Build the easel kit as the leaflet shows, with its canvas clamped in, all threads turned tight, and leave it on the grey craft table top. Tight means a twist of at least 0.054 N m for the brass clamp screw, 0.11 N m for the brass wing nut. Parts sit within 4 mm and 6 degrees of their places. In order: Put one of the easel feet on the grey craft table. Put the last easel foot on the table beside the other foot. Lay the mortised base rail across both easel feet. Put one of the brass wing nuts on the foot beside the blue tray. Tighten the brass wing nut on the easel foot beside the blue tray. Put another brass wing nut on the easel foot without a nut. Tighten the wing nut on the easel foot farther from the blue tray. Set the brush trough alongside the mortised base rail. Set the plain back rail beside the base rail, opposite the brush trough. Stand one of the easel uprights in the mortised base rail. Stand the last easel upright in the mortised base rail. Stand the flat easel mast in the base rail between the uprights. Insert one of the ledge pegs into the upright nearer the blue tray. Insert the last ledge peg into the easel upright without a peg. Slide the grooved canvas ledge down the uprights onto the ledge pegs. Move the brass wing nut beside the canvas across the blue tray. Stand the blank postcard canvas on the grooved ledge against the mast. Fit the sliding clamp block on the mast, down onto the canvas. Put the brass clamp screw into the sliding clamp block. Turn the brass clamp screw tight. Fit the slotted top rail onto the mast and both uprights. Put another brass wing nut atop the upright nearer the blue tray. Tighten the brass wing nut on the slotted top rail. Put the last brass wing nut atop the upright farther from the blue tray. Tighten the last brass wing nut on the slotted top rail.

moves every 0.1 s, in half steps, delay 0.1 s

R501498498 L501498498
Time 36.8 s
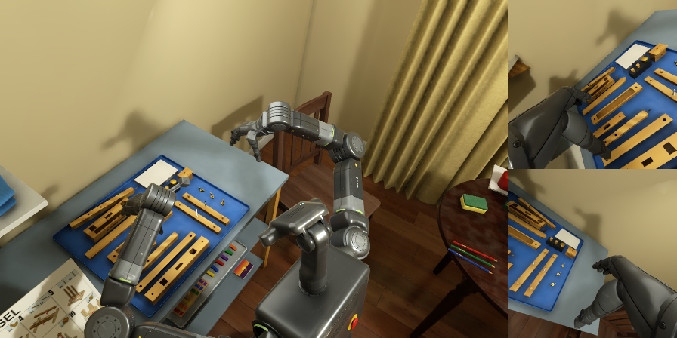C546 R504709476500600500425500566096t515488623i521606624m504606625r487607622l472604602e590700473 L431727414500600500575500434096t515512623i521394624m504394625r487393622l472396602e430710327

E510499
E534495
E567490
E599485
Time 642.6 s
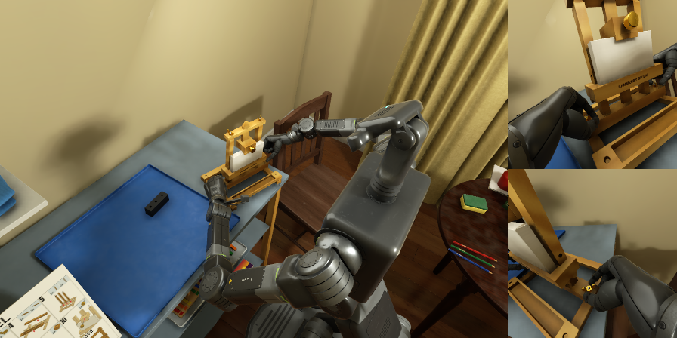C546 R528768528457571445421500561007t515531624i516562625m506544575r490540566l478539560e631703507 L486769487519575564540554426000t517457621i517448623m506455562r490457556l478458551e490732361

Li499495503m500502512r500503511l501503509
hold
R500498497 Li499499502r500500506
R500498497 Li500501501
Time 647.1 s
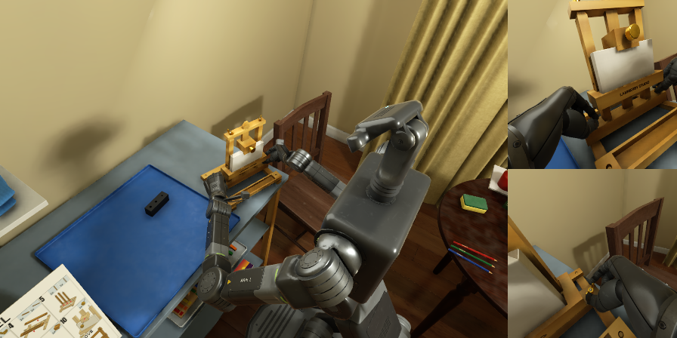C546 R528767527431571517524500597007t510532624i516563626m507544565r491541558l479541552e618754451 L486764487519575564540554426000t513460623i518449625m506456568r490459561l479460555e489731361

L500498497
hold
Rr500501499
hold
Lt501499500i501500500m500500501
Lt501507501i499491502m500500503r500500502l500500501
Lt501517501i498481502m500500505l500500502
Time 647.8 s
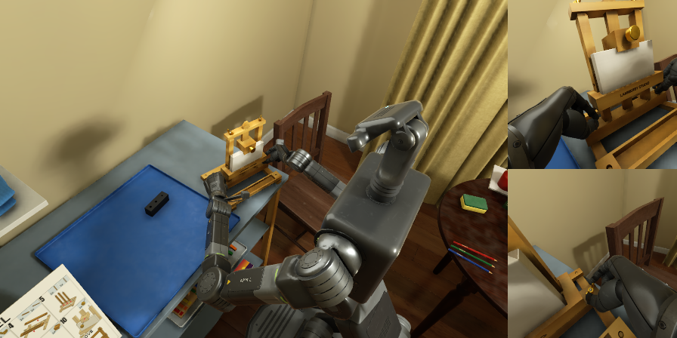C546 R528767527431571517524500597008t510532624i516563626m507545563r490542556l478542551e618754451 L486764487519575564540554426000t513461623i519449625m506456569r490459561l479460555e489731361

Lt501518500i497479500m500500505l500500503
Li498487499r500500502l500500502
Li498491499r500500502
Lt500501500i498494499r500500502l500501501
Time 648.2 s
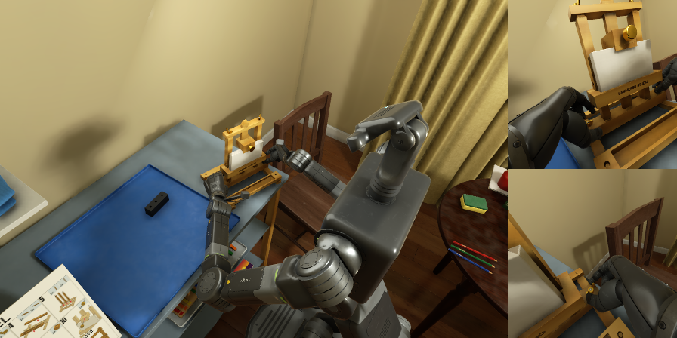C546 R528767527431571517524500597007t510532624i516563626m507545563r490542556l478542551e618754451 L486764487519575564540553426020t514478624i516431626m507456574r490459563l478460558e489731361

Li498495499
Li499496500r500501501
Lr500501501l501500501
Li500499500
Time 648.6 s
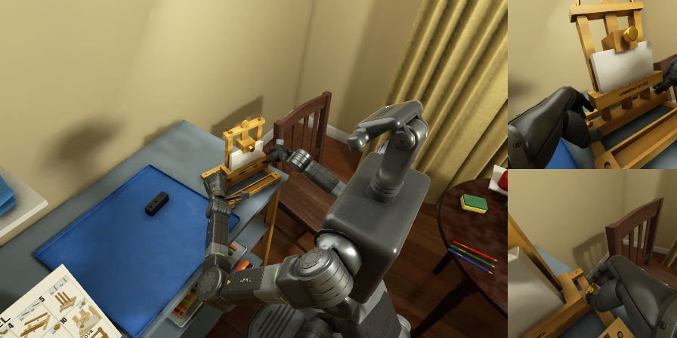C546 R528767527431571517524500597007t510532624i516563626m507545563r490542556l478542551e618754451 L486764487519575564540554426023t515479624i514426625m507456574r490459565l478461559e489731361

Li500501500
hold
Li500501500
R500500497501498499500t505508498i501490497r500501500 Lt501499500
R500500500501488499500t505502499i500495498m500500502r500500501l500500501 L499502499t501496501i501506501
R501500501500474500500t505492501i500506500m500499503r500499503l501498503 L497504497499500501500i501509501
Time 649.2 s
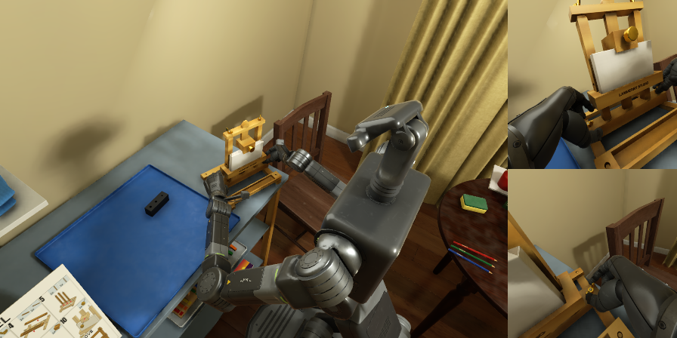C546 R528767527431571516523500597007t510532624i516563626m507545563r490543556l478542551e618754451 L486764487519575564540554426022t515478624i514426625m507456574r490460566l479461560e489731361

R502500504500462500500t504485501i499513500m500499509r500498508l501498507e565468565 L494504500493500505500t500496500i501504500
R500498503500452500500t503484501i499514500m500499505r500499505 L490504505488500508500t500495500i500504500
R500492506500446500500m500500506l500499504 L488502508486500509500t500492498i501508498m500500499l500500499
R499488504500446500500t500496500i500503500m500500504r500500502 L488502508485500510500t500499500i500502500m499500500l500501500
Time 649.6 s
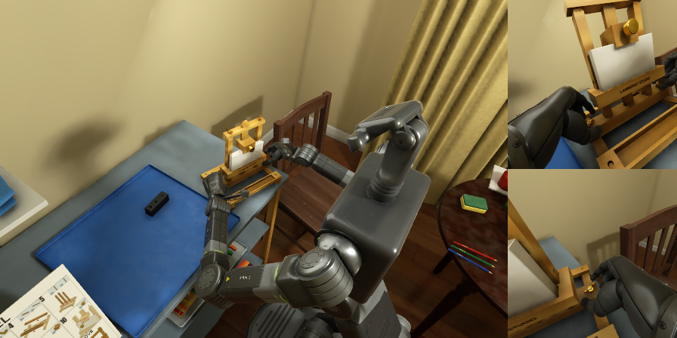C546 R528768527430571496495500600027t515518625i515576626m507544570r490541563l479540558e629748463 L484765487516579560538551423013t515472624i515434626m507456574r490460566l479461560e487729362

R499478504500446500500l500500502 Lt500495499i500506499l500500499
R497474503501448499500t500501500r500500502 L496498502494500503500t501487496i502513496m500500498r500500497l500500498
R500480506508452488500r500500502 Lt500501500i500498500m500500501r500500501l500499500
R500494506513456477500 Li499493502m500500501r500500501l500500501
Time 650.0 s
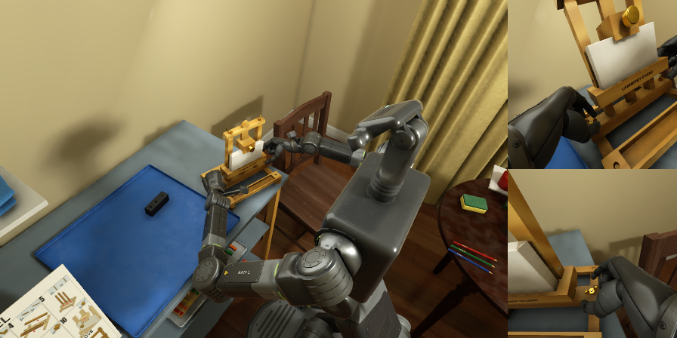C546 R528765527437572472460500592030t515516625i515578626m507544574r490541565l479539560e640731483 L483766488513583555536547420000t516463622i517445623m506456573r490460564l479461558e485726365

R502508504516464474500
R502516504513472477500 L501500499i499496501
R500522500508484486500 L501504499
R500524497 L504506498
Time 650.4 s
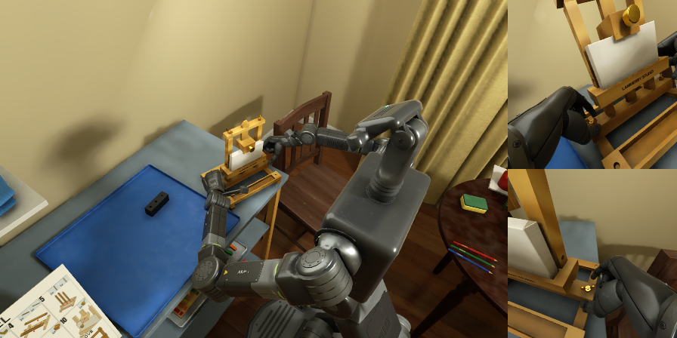C546 R529768528457584467440500580029t515516625i515578626m507544574r490541566l479539560e638720495 L483766488513583554536547420010t515471624i515436626m506456574r490460566l478461560e485726365

R501524496 L504508498
R500518497 L504510498
R500510497 L501510499
L501508499
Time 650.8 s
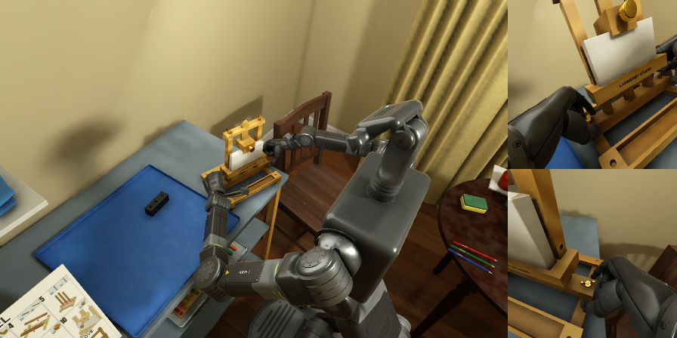C546 R529773528458585467439501579029t515516625i515578626m507544574r490541566l479539560e636721495 L484768489513583555536547420010t515471624i515435626m506456574r490460566l478461560e486727365

hold
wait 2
L500498497
Rt500503500i500497500
Rt500505500i500494500
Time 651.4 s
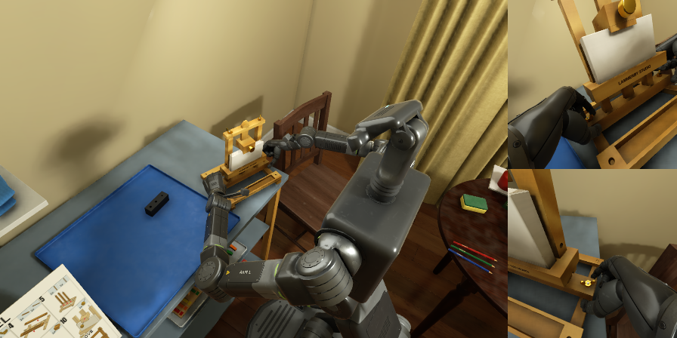C546 R529773528458585467439500579029t515517625i515577626m507544574r490541566l479539560e636722494 L484769489513583555536547420010t515471624i515435626m506456574r490460566l478461560e487727366

Rt500505500i500494500
Rt500505500i500494500
Rt500504500i500498500
Rt500504500
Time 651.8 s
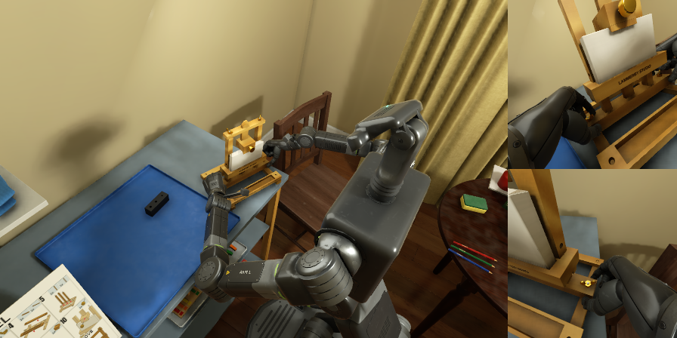C546 R529773528458585467439500579021t515522625i515572626m507544574r490541566l479539560e636722494 L484769489513583555536547420010t515471624i515435626m506456574r490460566l478461560e487727366

Rt500500499i500497500
Rt501512497i502484496m500500499r500500499l500500498
Rt502524492i504472491m500500497r500500497
Rt503533488i505465486l501500497
Rm500500497r500500497
Rm500500497r500500497l501501497
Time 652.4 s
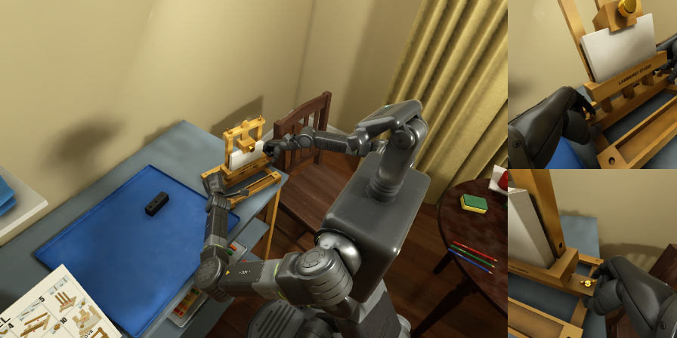C546 R529773528458585467439501579017t516525624i517570626m507544571r490540563l479539557e636722494 L483769489513583555536547420010t515471624i515435626m506456574r490460566l478461560e487727366

Rm500500497
Rm500500497r500500497l500500498
Rm500500497r500500497l500500498
hold
Rt503532488m500500497r500501497l500501498 Lt500496501i501505500
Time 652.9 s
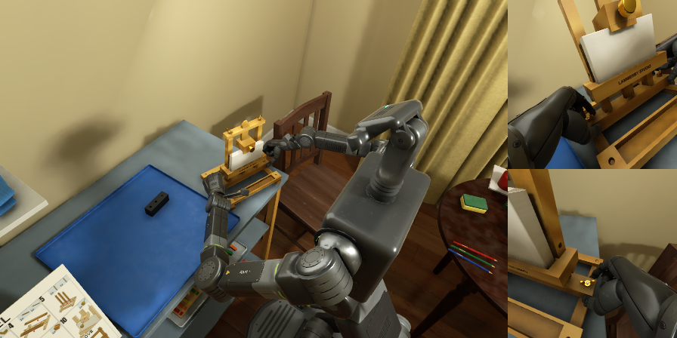C546 R529773528458585467439501579017t516525624i518570626m507544567r490540559l479540554e636722494 L484769489513583555536547420010t515471624i515435626m506456574r490460566l478461560e487727366

L500496497
L498496496t499496500i500506500
Rm500501498r499501499l500501499 L497496494t500494500i500506500
L494496495t500499500i500506500
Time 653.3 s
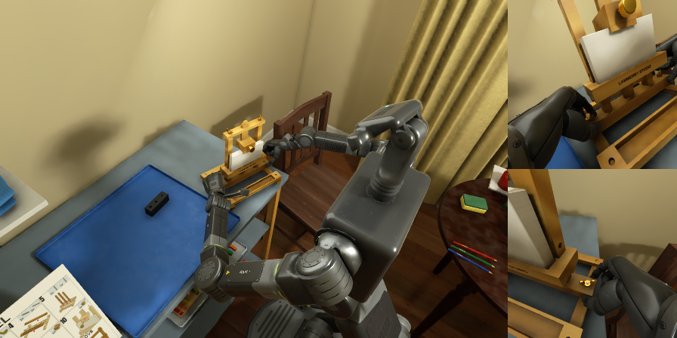C546 R529773528458585467439501579017t516525624i518570626m507544564r491541557l479541552e636722494 L483769489513583554536547420005t515468625i516440626m506456574r490460566l478461560e487727365

L494496495t500496498i501504498
L494496495t501489496i502510495m500500498r500500498l500500498
L495498493t501481493i503515493m500500497r500500497l501500497
L495494493t501479492i503518492m500500497r500500497
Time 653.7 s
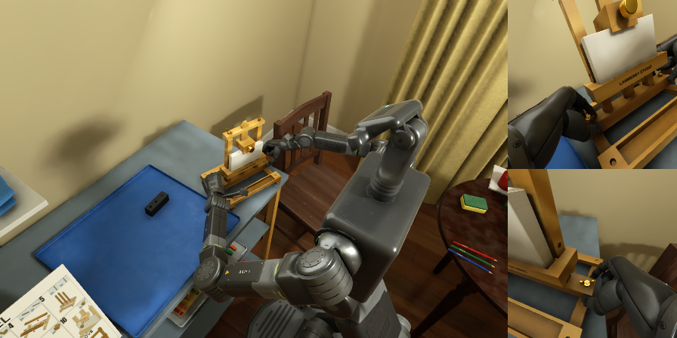C546 R529773528458585467439501579017t517525624i518570626m507545563r490542556l478542551e636722494 L483769488513583554536547420003t516467624i516443625m506456574r490460566l478461559e486727365

L495494493t501480493m500500497r500500497l501499497
L494494495i502517493m500500497r500500497
L494494495501500501500m500500497r500500497l500500498
Lm500500497r500500497l500500498
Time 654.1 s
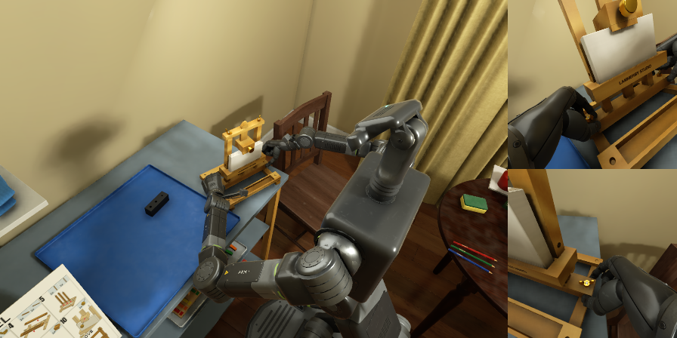C546 R528773528458585467439501579017t517525624i518569626m507545563r490542556l478542551e636722494 L483769488513583554536547419000t516465624i516444625m506456570r490460561l479460555e486727365

Lm500500497l500500498
Lm500500497r500499497l500499498
Li503518493m500500497l500499498
Lm500500497
Lt500481493m500500497r499499499l500499499
hold
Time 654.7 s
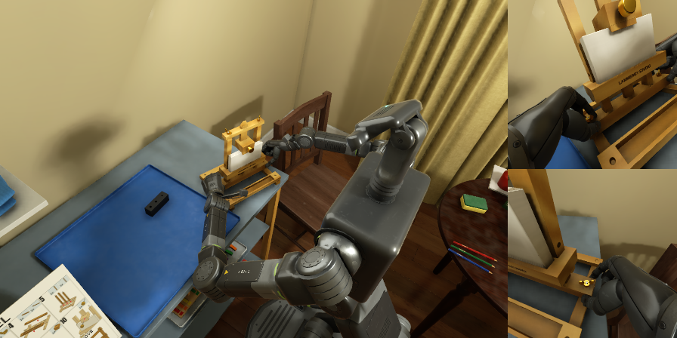C546 R528773528458585467439501579017t517525624i518569626m507545563r490542556l478542551e636722494 L483769488513583554536547419000t516465624i516444625m506455564r490459557l478459552e486726365

Lr499499499
Lr500498499
hold
hold
hold
Rt503532488r500501499
hold
hold
L496494496
hold
hold
hold
hold
hold
hold
hold
hold
Lt500481493
hold
hold
hold
hold
hold
hold
hold
hold
hold
hold
hold
Lt499481493
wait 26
Rt504532488
hold
hold
hold
hold
hold
hold
hold
hold
L500494500t499486495i502514495
R503494503 L506496503t500495499i501505499
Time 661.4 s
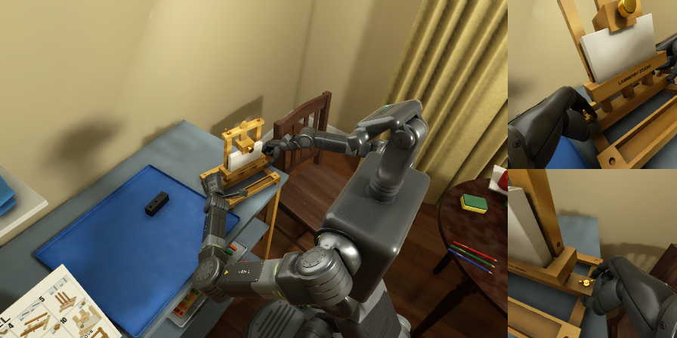C546 R528773528458585467439500579018t519525624i519569626m507545563r490543556l478542551e636722494 L482769488513583554536547419000t515465624i516444625m506455563r490457556l478458551e486726365

R500494506501498499500 L506496503501498501500t500501500i500499500
R496494507500496500500 L504496501501496501500i500499500
R492494512500492500500 L506498500501492499500t501501500
R487496518500490500500 L504498498501490499500
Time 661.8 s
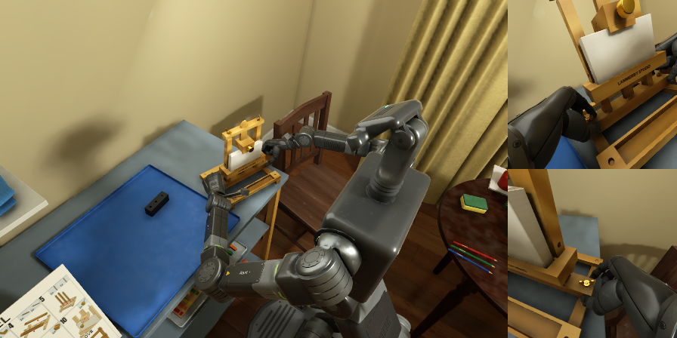C546 R528773529459585466437501578018t518525624i518569626m507545563r490543556l478542551e635722495 L483769489512583554537547420004t515467624i516441626m506455563r490457556l478458551e487728365

R480494522501486501500 L506498500500486500500
R475494524500484500500 L503496500501484501500i500500499
R476494526500484500500 L504498501501482501500t500499500
R476494526500484500500 L503498500500482500500
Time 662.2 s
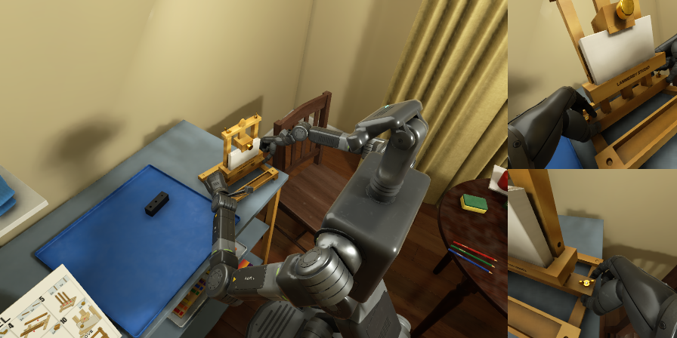C546 R525773533462585463431500572018t519525624i518569626m507545563r490543556l478542551e629722497 L484769489508583555544547424004t516467624i516442625m506455563r490457556l478458551e494734365

R476494526501484501500 L504498501500482500500
R474494525501484501500 L504496501500482500500i500501500
R477494522500486500500 L504498501500484500500
R479494516500486500500 L503498500500488500500
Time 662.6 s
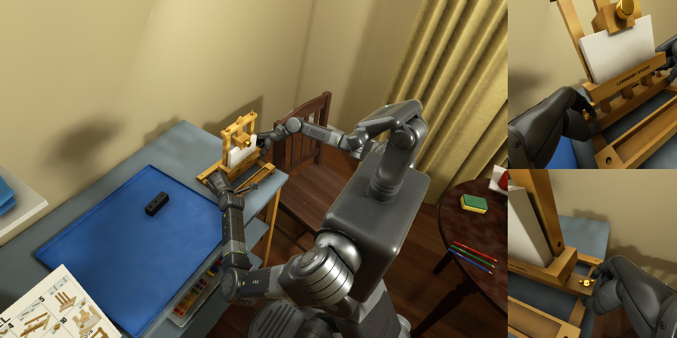C546 R519773539467585459422500563018t519525624i518569626m507545563r490543556l478542551e618723499 L484769490500583556554547430003t516466624i516440625m506455563r490457556l478458551e503740367

R486494512500490500500 L504498498501490501500i500502500
R492494506500494500500
R496494502 L503496497500496500500
L500496497i500503499
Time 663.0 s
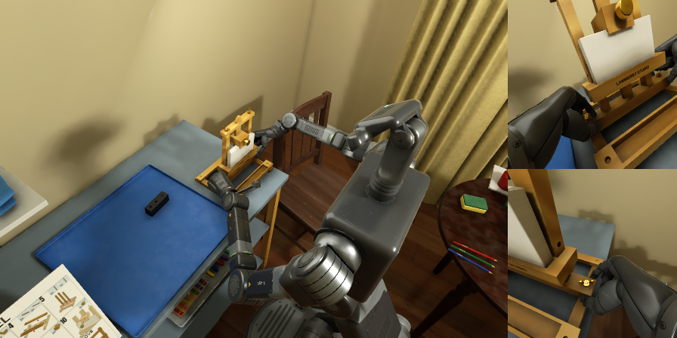C546 R516773542470585456418500557018t519524624i518569626m507545563r490543556l478542551e610722500 L484769490496583556558547434004t516466624i516440626m506456562r490457556l478458551e509743368

hold
R501494499 Li500503499
Li500503499
hold
Rt502525492i501473490 Lt499502500i500501499
Rt500509498i499491498 L501496496504500498500
Rt500499500i500501500 L501494496508500494500t500502500i500500499
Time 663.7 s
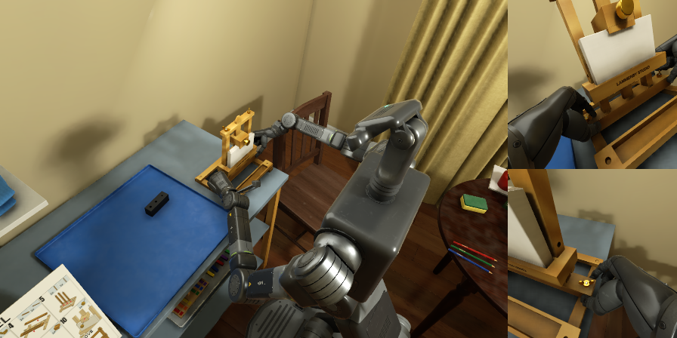C546 R516773542470585456418500558018t518524624i518569626m507545563r490543556l478542551e610722500 L484769491496583556559547434004t516467624i516440625m506456562r490457556l478458551e509743369

Ri501501500 L500488494515500490500
Rt501499500i502502500 L497482492522500485500
R501496499t501499500i501502500 L491480486528500482500
R503494500t500494500i500505500m500499502r500499501l500499501 L485478478526500481500
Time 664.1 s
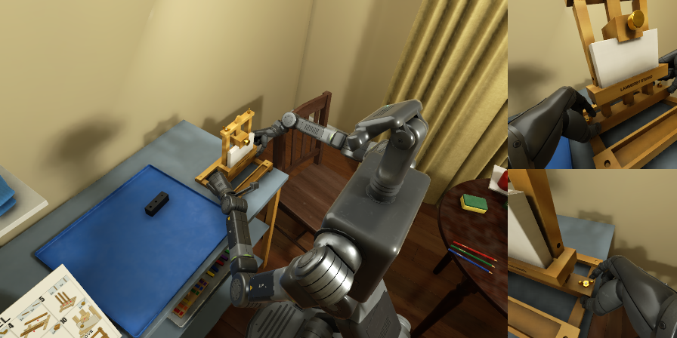C546 R516773542469585456418500558022t519522624i519572626m507545563r490543556l478542551e610722500 L484767490503576565562549440006t516468624i516440624m506456562r490457556l478458551e510744367

R504486501t498494500i498505500m500499506r500497503l500500503 L478474468521500486500i500498501m500500502r500501502l500501501
R507476507t497496500i497503500m500498507r500498506l501498505 L474470460515500490500t500501500i500497501m500503504r500502504l501502503
R510460512t497499500m500499507l500499503 L474472460m500501507r500503505l501502506
R513448515t498501500m499500505r500500503l501498504 L479478470m500500504r500501506l500500504
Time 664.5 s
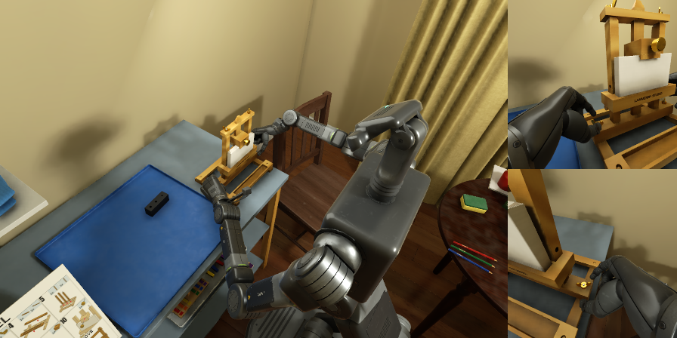C546 R517770543469585456418500558029t517516625i517577626m507543569r490540560l478540555e610721500 L480762484510566574567551446006t516469624i516438625m506457565r490459559l478460553e508746359

R512448514i499500500m499501504r500500502 L488486483i499499500m500500503l500500502
R509460508r500500502l501499503 Lm500499504r500500504l500500502
R504476501r500500502 Lr500500502
Rr500500502 Lm500499504r500500502
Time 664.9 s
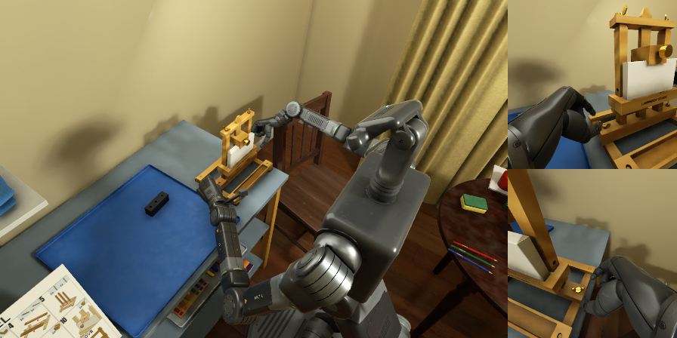C546 R519761546469585456418500558028t515517625i515577626m506544574r490540563l479539558e612718503 L478760482510566575567551446008t516469624i515436625m506457571r490460564l478460557e505745355

R501496499r500500502l500500501 Lr500500501l500500501
Lt499500500m500500502
Ll501500501
L494500497497500497500t500507500i500494500e486492501
Re503494503 L483504498490496493500t500512500i500489500e472482507
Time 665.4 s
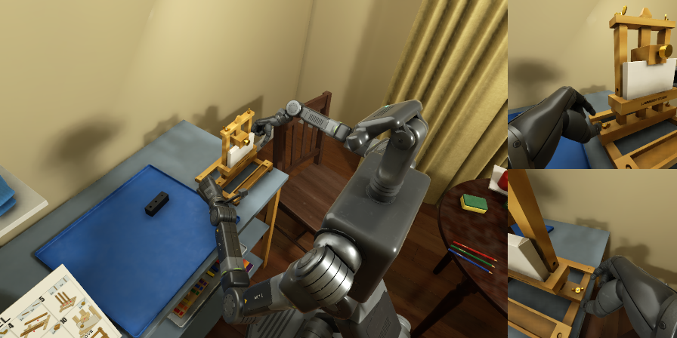C546 R519760546470585456418500558028t515517625i515577626m506544574r490540566l479539560e613717503 L478760482510566575567551446008t515469624i515436625m506457574r490460566l478460559e505745355

L463514499477492487500t500516500i500484500e452466516
L442526501460488479500t500516500i500485500e438448535
L425532501450486475500e431432554
L422534502447484472500
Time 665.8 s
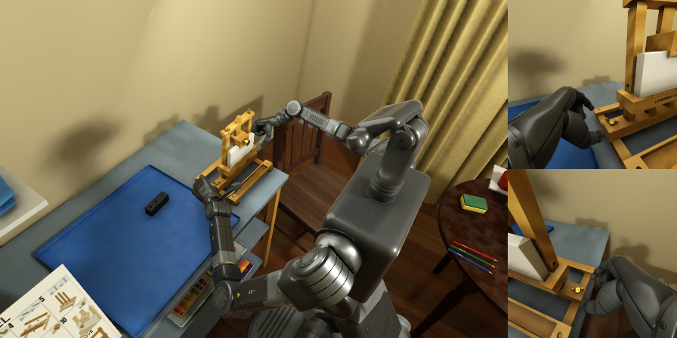C546 R519761546470585456418500558028t515517625i515577626m506544574r490540566l479539560e613717503 L471764482513576564574536443032t515485624i515420625m506456574r490460566l479460559e496738359

L432528500452486475500
L452520499464490483500
L473510500478494491500
hold
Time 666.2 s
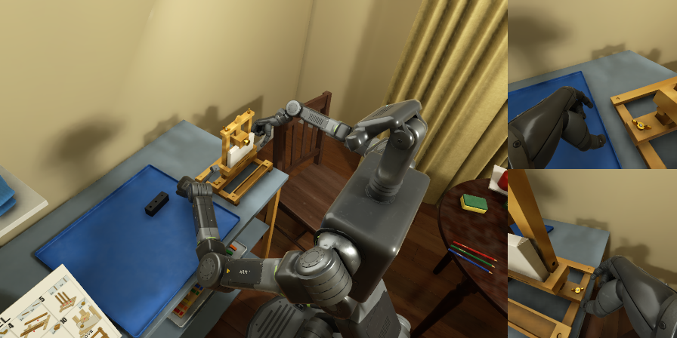C546 R519761546470585456418500558028t515517625i515577626m506544574r490540566l479539560e613717503 L458770481522589539583504444040t515491624i515416625m506456574r490460566l479460559e488726371

hold
L500498497500500500500
L500498497
hold
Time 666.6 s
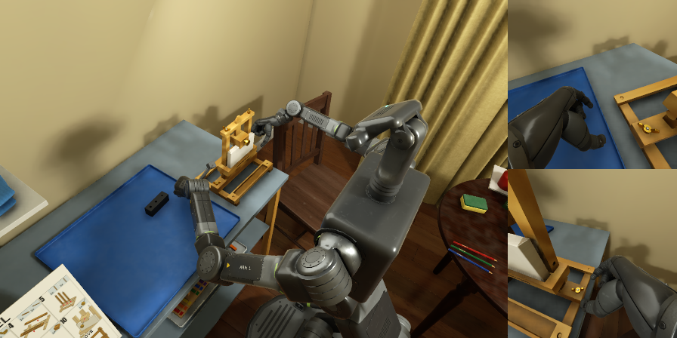C546 R519760546470585456418500558028t515517625i515577626m506544574r490540566l479539560e613717503 L457771481523591535583500445040t515491624i515416625m506456574r490460566l479460559e488724374

L501498499
L504506496
L508516494500502500500
L512530492
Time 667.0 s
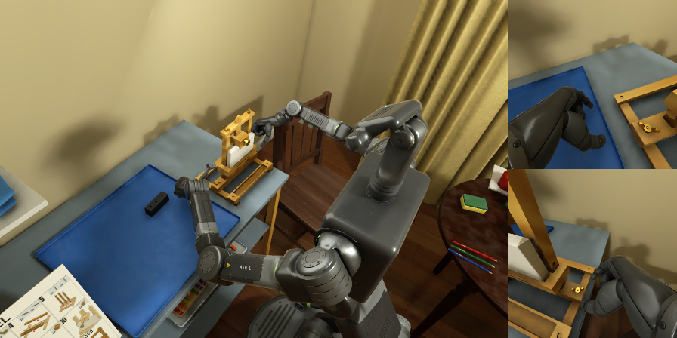C546 R519761546470585456418500558028t515517625i515577626m506544574r490540566l479539560e613717503 L457772481523591535583500445040t515491624i515416625m506456574r490460566l479460559e488724374

L515534495501502499500
L517528502
L517512511
L521502519
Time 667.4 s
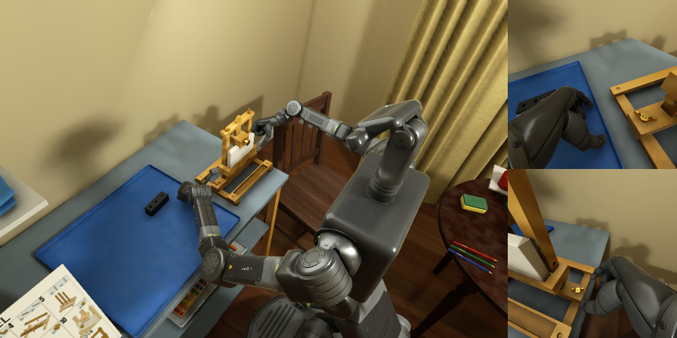C546 R519761546470585456418500558028t515517625i515577626m506544574r490540566l479539560e613717503 L460778481524590535583500444040t515491624i515416625m506456574r490460566l479460559e490727374

L521500525
L522498529
L521498528
L518498522
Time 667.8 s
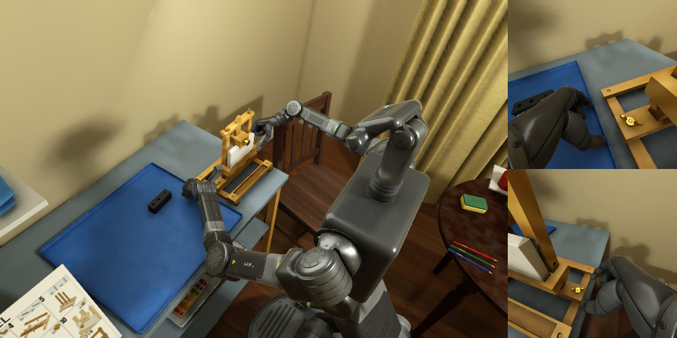C546 R519760546470585456418500558028t515517625i515577626m506544574r490540566l479539560e613717503 L464779486524590535583500444040t515491624i515416625m506456574r490460566l479460559e493726379

L512496514
L503496503
L498494493t500499500
L494494489i500499500
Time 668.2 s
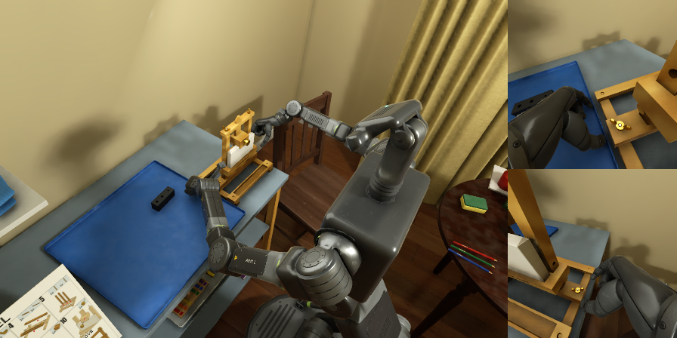C546 R519761546470585456418500558028t515517625i515577626m506544574r490540566l479539560e613717503 L465779489524590535583500444040t515491624i515416625m506456574r490460566l479460559e495726382

L494494489
hold
L500496494t500501500
hold
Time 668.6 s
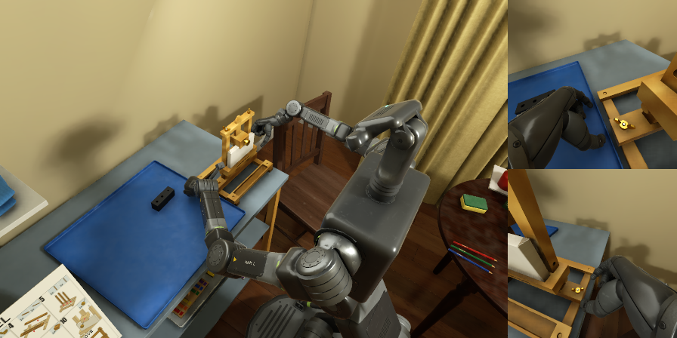C546 R519760546470585456418500558028t515517625i515577626m506544574r490540566l479539560e613717503 L465778488524590535583500444039t515490624i515415625m506456574r490460566l479460559e494726380

Li500501500
hold
L501500501
L506502505
L509500511
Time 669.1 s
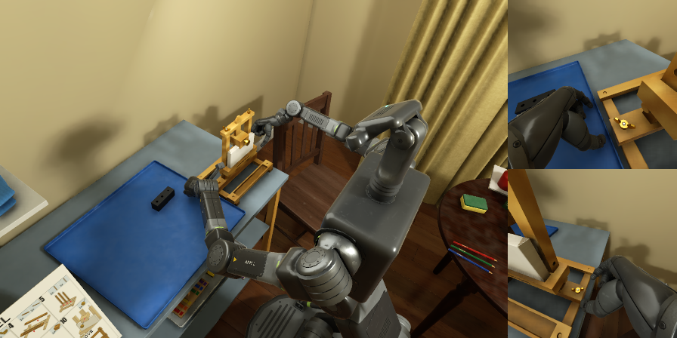C546 R519761546470585456418500558028t515517625i515577626m506544574r490540566l479539560e613717503 L465778488524590535583500444040t515491624i515416625m506456574r490460566l479460559e494726380

L510500512
L507498510
hold
L500496497i501499500
